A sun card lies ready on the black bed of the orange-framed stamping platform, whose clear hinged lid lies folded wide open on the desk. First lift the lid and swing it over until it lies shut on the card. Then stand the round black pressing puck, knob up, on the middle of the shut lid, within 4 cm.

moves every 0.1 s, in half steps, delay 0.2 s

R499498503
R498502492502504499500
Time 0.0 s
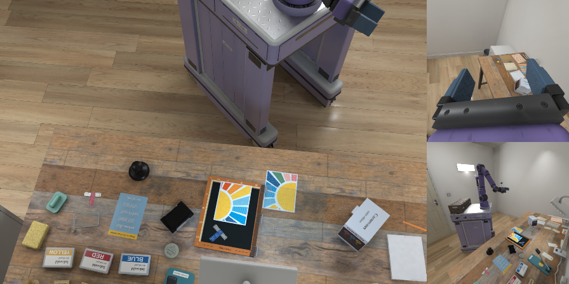C563 R597729453581520445457458420094e561642549

R497510475504508500500
R495520453509514500500
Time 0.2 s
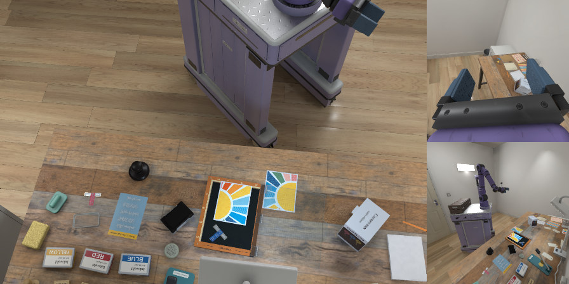C563 R597729452581520445456458420094e561642549

R494528432512520501500
R493534415514524502500
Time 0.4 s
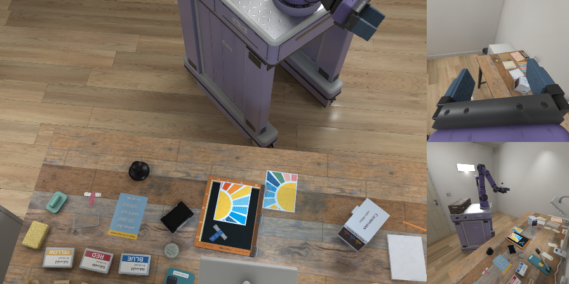C563 R597731448579521442453460421094e561642547

R493540406518528500500
R491542402519530502500
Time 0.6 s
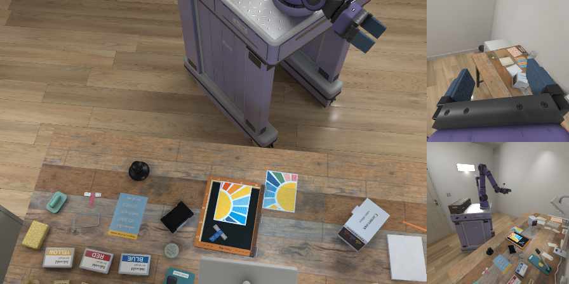C563 R596735440574525437447464423094e562643541

R490542401519530502500
R489542403518530500500
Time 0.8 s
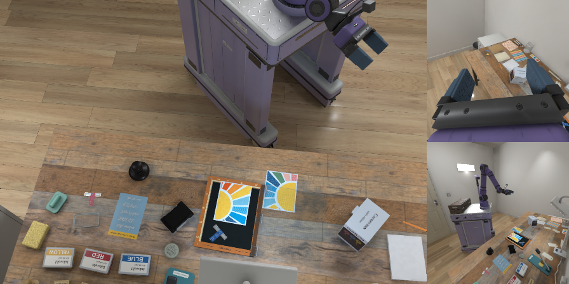C563 R595740429567530432439469427094e562644532

R489542403518530500500
R488544406519530502500
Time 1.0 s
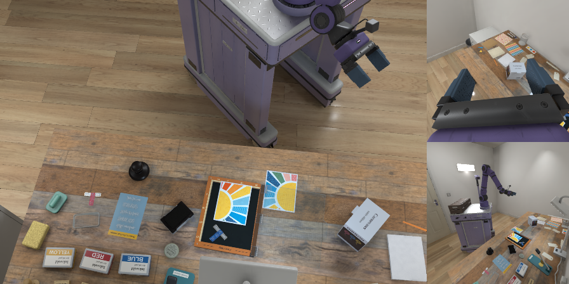C563 R594745418559535427432474432094e564647524

R486546407519530502500
R485548409517530503500
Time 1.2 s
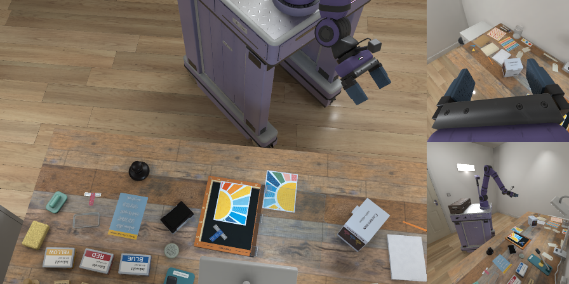C563 R593750407551541424425478438094e565649515

R484550410517530503500
R483554413518530500500
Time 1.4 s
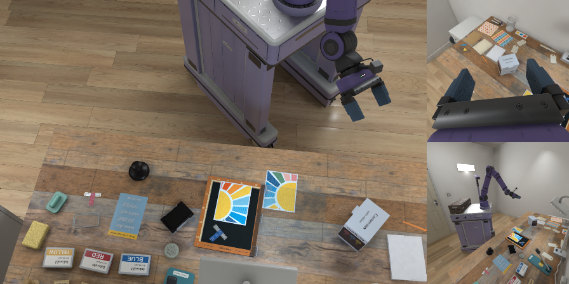C563 R592755397542546422418481445094e567653507

R479558415518530500500
R477564420519530502500
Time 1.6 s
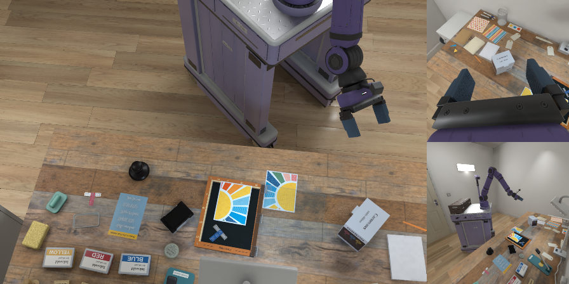C563 R590761387533552421413484453094e570658499

R475570430519530502500e554562432
R468578447517530503500e568564439
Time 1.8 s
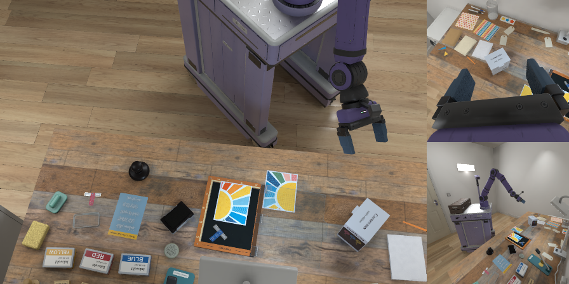C563 R588768377524558422408487462094e572663491

R463588464517530503500e566566444
R456592483516530501500e561566451
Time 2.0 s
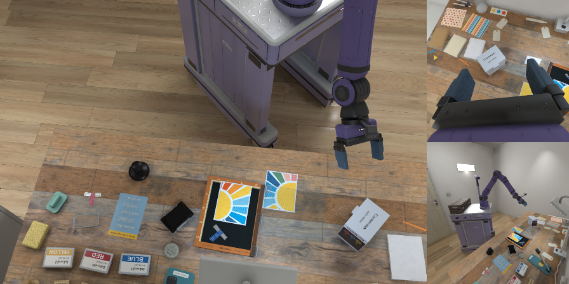C563 R585777370515564424405489472094e577669484

R455596499516530501500e551564453
R459598502519530502500e534566455
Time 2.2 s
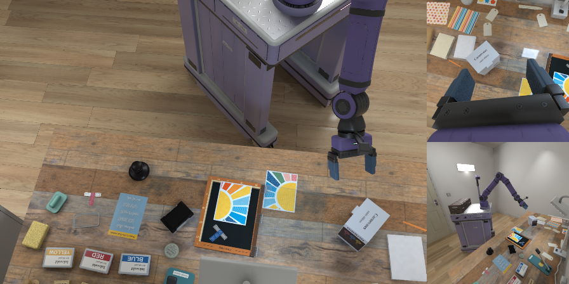C563 R581787366506569428402490482094e583676477

R462600494519530502500
R466598485519530502500
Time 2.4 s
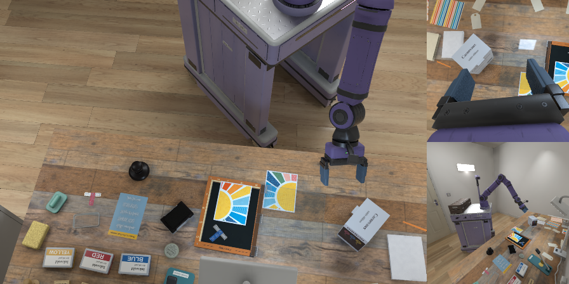C563 R576798367498573432401490492094e589683472

R471598476519530502500
R477592471513522500500
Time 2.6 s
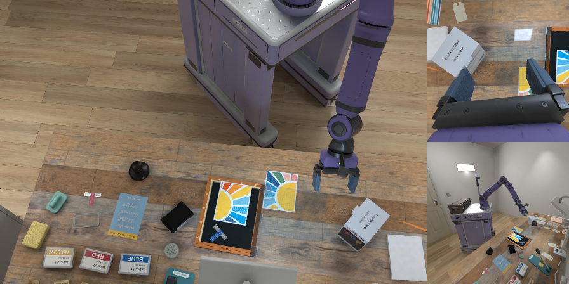C563 R572809365490578438401489503094e591691467

R483584468507512501500
R486566471
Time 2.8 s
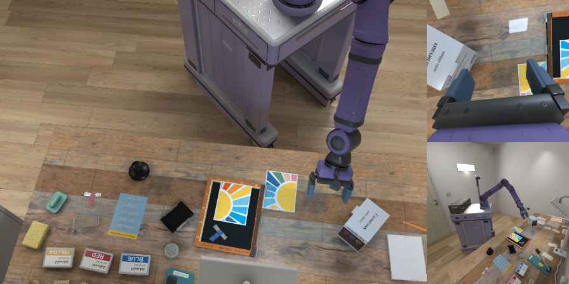C563 R569820362483582445401488513094e588699461

R494548478500502500500
R497524488
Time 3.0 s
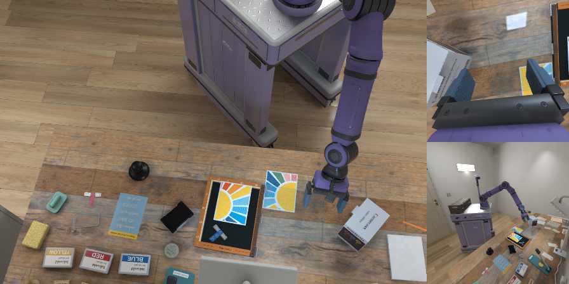C563 R568829358481583448402488516094e586708455

R498506496
hold
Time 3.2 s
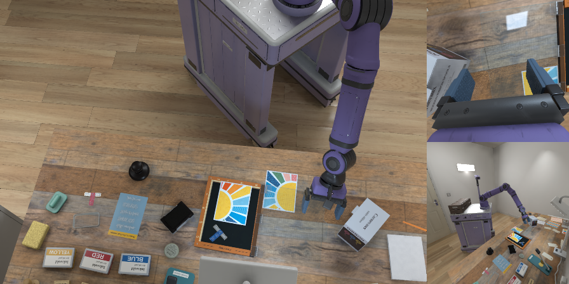C563 R567834356481583448402488516094e585714452

hold
hold
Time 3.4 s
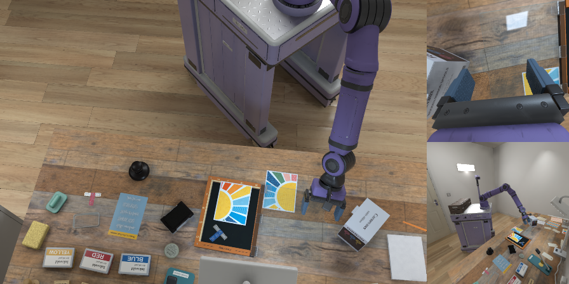C563 R567834355481583448402488516094e585716452

hold
hold
R502494504
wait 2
R499496503
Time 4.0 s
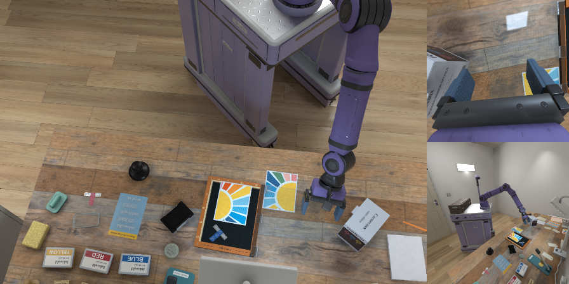C563 R567834355481583448402488516094e585716452

hold
R501498502
R500514496
R498532487500502500500
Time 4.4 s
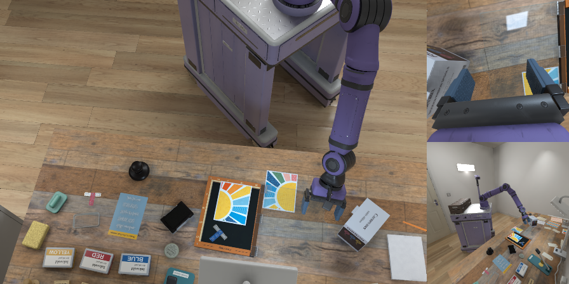C563 R567834356481583448402488516094e585715452

R498552481
R499560479500502500500
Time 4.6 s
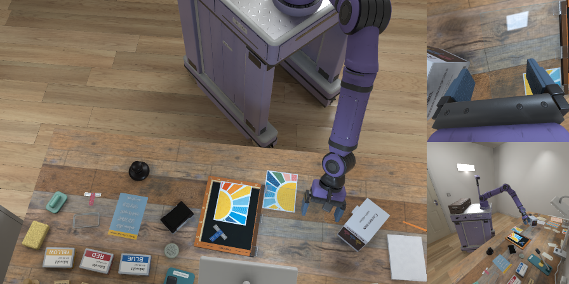C563 R567837355481583448402488516094e585717451

R498556487
R499542494
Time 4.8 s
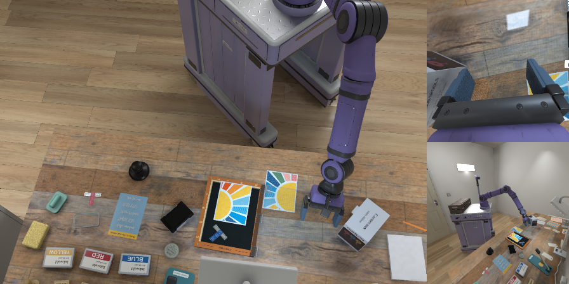C563 R566843352480583448402488517094e585723449

R499526498e499528494
R499514503e498516496
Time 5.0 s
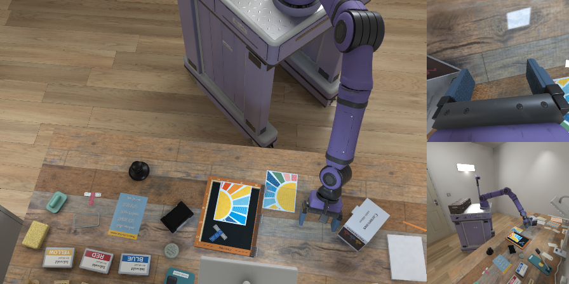C563 R566849351480583448402488518094e584729447

R501504502e499506498
Re500504500
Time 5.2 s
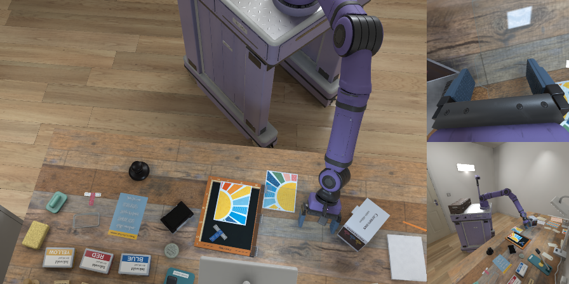C563 R566852350480583448402488518094e584733446

hold
hold
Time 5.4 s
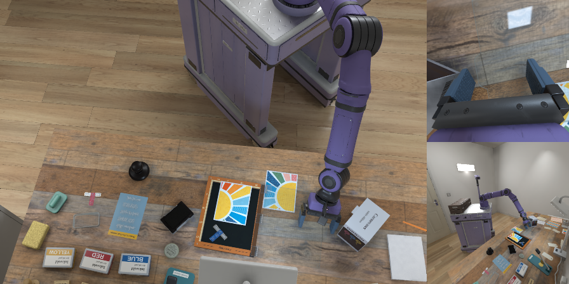C563 R566852350480583448402488518093e584733446

R493498503
R485496505
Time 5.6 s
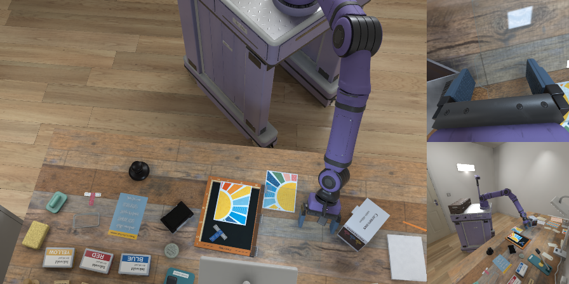C563 R566852350480583448402488518093e584733446

R485494505
R491490504498502501500
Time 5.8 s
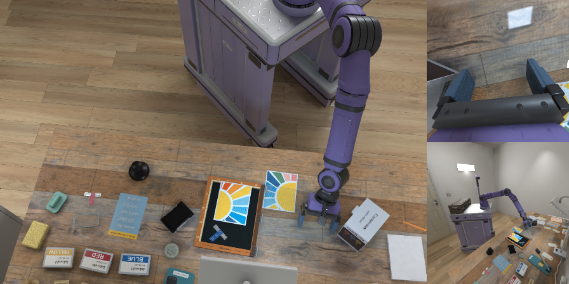C563 R565852350481583448402488518094e583733446

R495488503
R496486502
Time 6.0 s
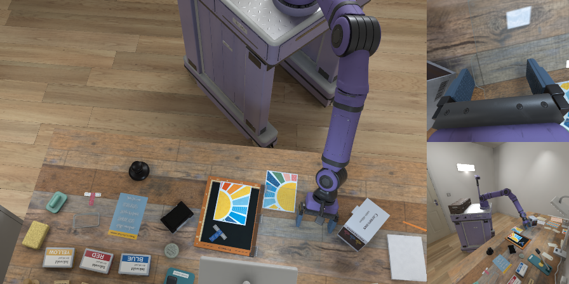C563 R564852351480583448402488518094e583733446

R495484503
R495480504
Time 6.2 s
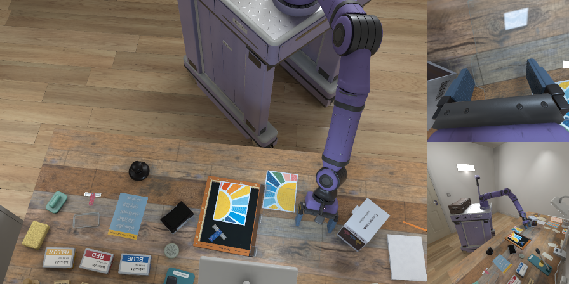C563 R564851351480583448402488519094e583732446

R495476504
R497472504
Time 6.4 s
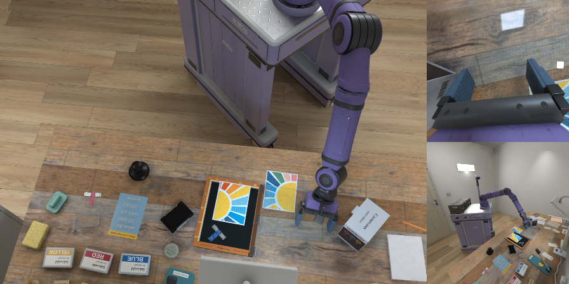C563 R563850351480583448402488519094e583731446

R495468503
R493466503
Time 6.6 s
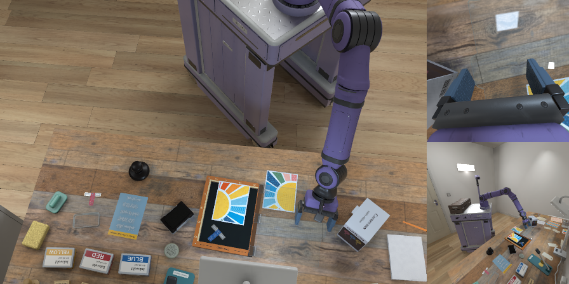C563 R563847351480583448402488518094e582729447

R491464504
R491460504
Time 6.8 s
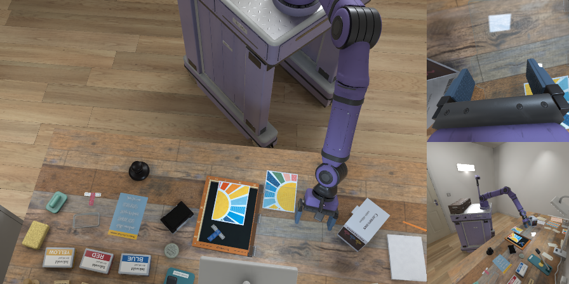C563 R562844351480583448402488519094e581726447

R488460503
R487462504
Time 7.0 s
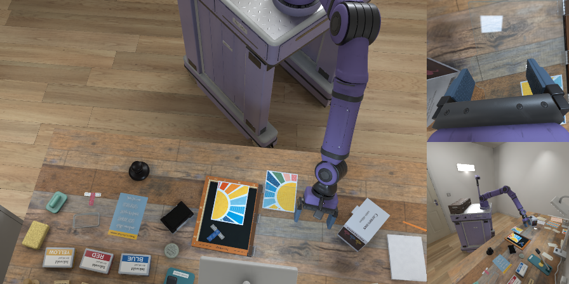C563 R561840351480583448402488519094e580723448

R487462504
R487462504
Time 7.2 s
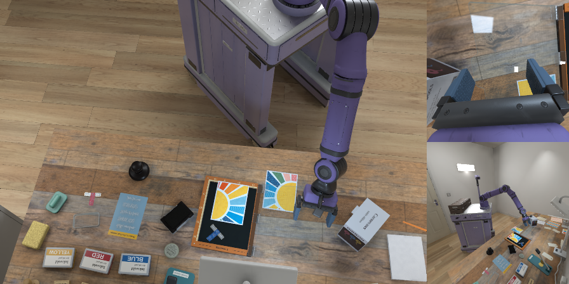C563 R560836351480583448402488518094e578720449

R485464505
R481464507
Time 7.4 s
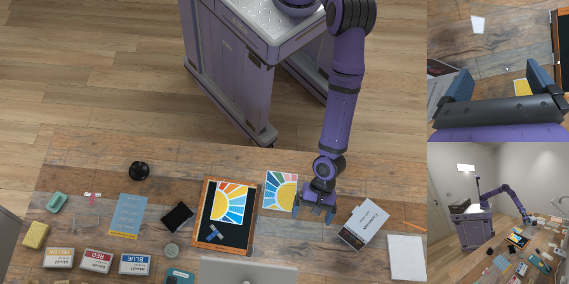C563 R559832352480583448402488518094e576716450

R481462507
R480464505
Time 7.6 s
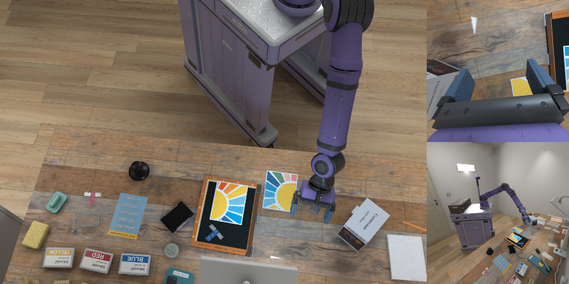C563 R557829352480583448402488518094e574713451

R478464506
R475464508
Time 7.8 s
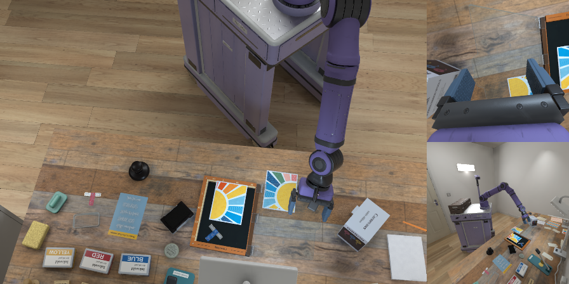C563 R555825353480583448402488518094e572710452

R473464508
R472464507501500502500
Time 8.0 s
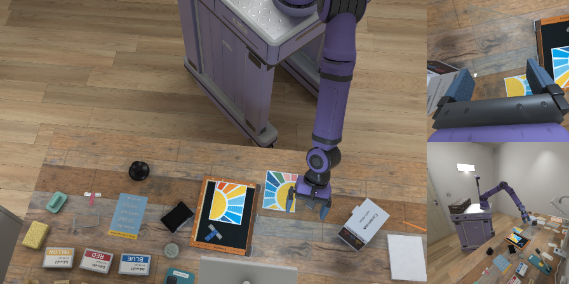C563 R553821353480583448402488518094e569707453

R470464508500500504500
R469464508502500508500
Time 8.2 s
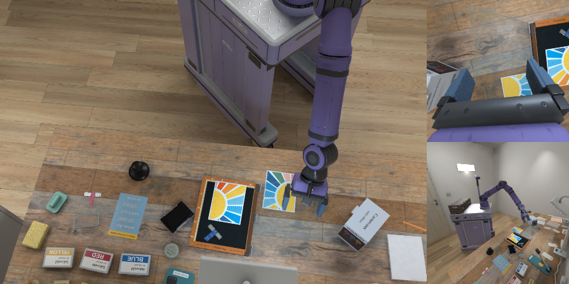C563 R550818354480583448402488518094e566704454

R465466510504500513500
R459464511503500516500
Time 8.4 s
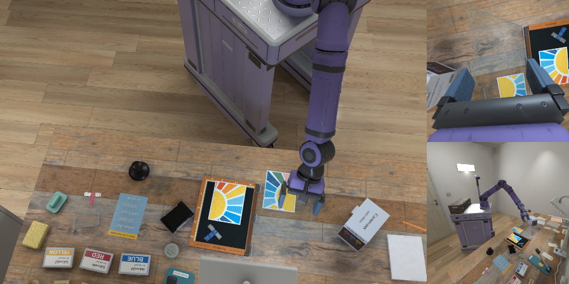C563 R547814354479583448403486518094e564702456

R457470512502500519500
R454474511501500517500
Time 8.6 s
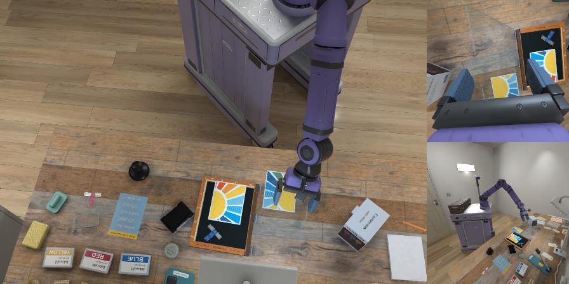C563 R542811355474582449404480518094e563700457

R472482507501500511500
hold
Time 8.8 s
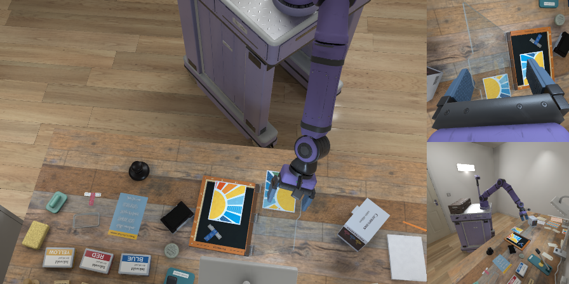C563 R537808356468581450405474517094e564698458

hold
hold
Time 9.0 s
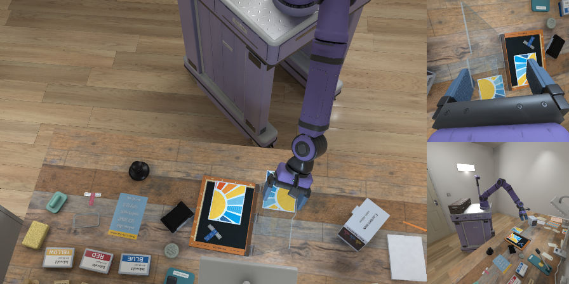C563 R535807356466580450406471517094e565697458

R493494508493498495460
R485490516486496489460
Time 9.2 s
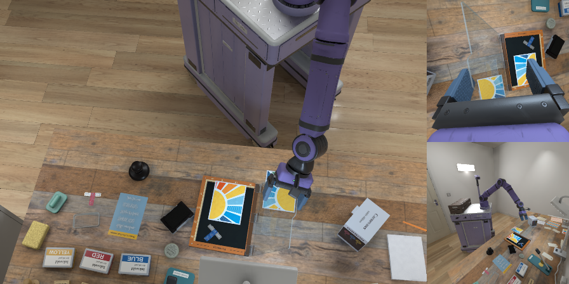C563 R535807356466580450406471517094e565697458

R471488527481496484460
R458490538481496478460
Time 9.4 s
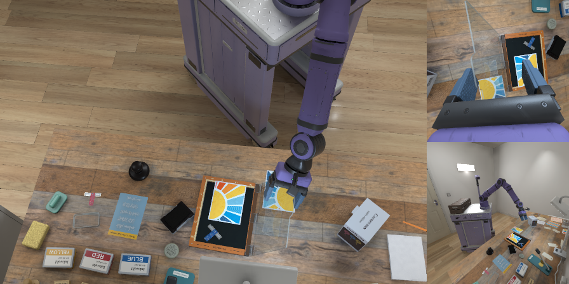C563 R533806357469579447405474517069e565697459

R441490544480496476474
R431492546482498476500
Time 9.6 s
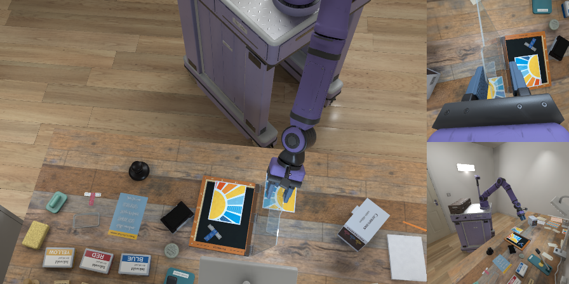C563 R530805360475577441403481518030e567695460

R431500546487500473500
R429506545490500469516
